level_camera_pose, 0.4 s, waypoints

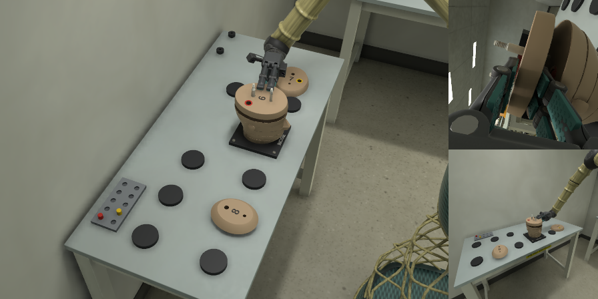R 130 978 1163, -22 1 -98, 0 100 1, 25. Base. Camera 1932, 0 73 68, 100 0 0
R532744541478501402500600501025 B500500500

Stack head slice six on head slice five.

R534744551479517404504598517026
